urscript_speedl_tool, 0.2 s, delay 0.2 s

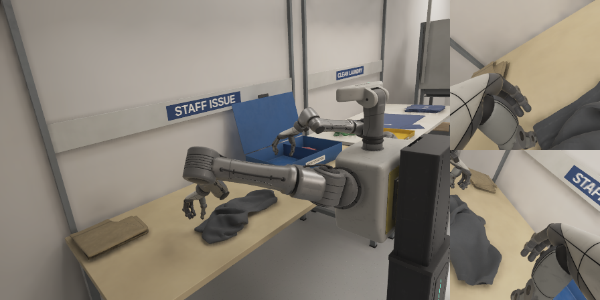R 262 496 1472, -13 99 5, -94 -14 32, 59, tips 12 13 134, 25 88 135, 6 89 135, -12 89 131. L -198 665 1197, 1 100 -1, 87 -1 -50, 34, tips 14 -26 134, 25 -75 135, 6 -76 135, -11 -77 132. Base. Camera 1549, -3 29 96, 99 11 0

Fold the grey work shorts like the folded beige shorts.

speedl(in_tool([0.000, 0.000, 0.000, 0.00, 0.00, 0.00]), a=5) # right
rq_move(110) # right
set_thumb([0.000, 0.000, 0.000]) # right
set_index([0.000, 0.000, 0.000]) # right
set_middle([0.000, 0.000, 0.000]) # right
set_ring([0.000, 0.000, 0.000]) # right
speedl(in_tool([0.006, -0.017, 0.097, -0.11, -0.01, 0.09]), a=5) # left
rq_move(172) # left
set_thumb([0.000, 0.000, 0.000]) # left
set_index([0.000, 0.000, 0.000]) # left
set_middle([0.000, 0.000, 0.000]) # left
set_ring([0.000, 0.000, 0.000]) # left
set_base([0.000, 0.000, 0.00])
